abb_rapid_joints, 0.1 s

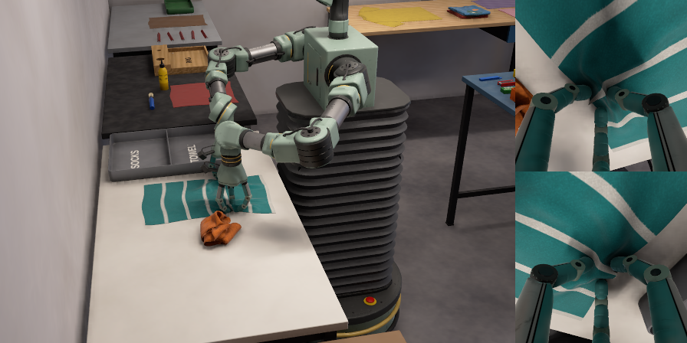R joints 88 -9 -105 79 -116 90 -26, 436 138 15, 0 0 -100, -3 -100 0, 27, tips 0 -21 147, 19 12 146, -19 12 147. L joints 74 59 -86 111 -132 101 -70, 440 318 15, 0 0 -100, -2 -100 0, 25, tips 0 18 146, 19 -11 146, -18 -11 146. Torso joints 321. Base. Camera 652 1897 977, -16 -87 -47, -98 19 -2
T_ROB_R: MoveAbsJ [88.0,-9.0,-105.1,79.4,-115.8,89.6,-26.2], vmax, fine, tool0;
T_ROB_R: g_MoveTo 27.3;
T_ROB_R: Set_thumb [0.0,-20.5,146.7];
T_ROB_R: Set_index [18.5,11.6,146.5];
T_ROB_R: Set_middle [-19.4,11.6,146.5];
T_ROB_L: MoveAbsJ [74.4,59.4,-86.5,111.3,-132.4,100.8,-70.1], vmax, fine, tool0;
T_ROB_L: g_MoveTo 24.6;
T_ROB_L: Set_thumb [0.0,17.7,146.5];
T_ROB_L: Set_index [19.0,-11.4,146.2];
T_ROB_L: Set_middle [-18.3,-10.7,146.1];
Set_torso [320.8];
Set_base [0.0,0.0,0.0];

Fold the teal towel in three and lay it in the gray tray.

T_ROB_R: MoveAbsJ [87.7,-9.8,-105.2,78.3,-115.7,89.5,-26.5], vmax, fine, tool0;
T_ROB_R: g_MoveTo 18.8;
T_ROB_R: Set_thumb [0.0,-15.5,146.7];
T_ROB_R: Set_index [14.5,8.6,146.5];
T_ROB_R: Set_middle [-15.4,8.6,146.5];
T_ROB_L: MoveAbsJ [74.3,58.9,-86.5,111.3,-132.6,100.8,-69.7], vmax, fine, tool0;
T_ROB_L: g_MoveTo 17.6;
T_ROB_L: Set_thumb [0.0,12.7,146.5];
T_ROB_L: Set_index [16.0,-9.4,146.2];
T_ROB_L: Set_middle [-16.0,-8.6,146.2];
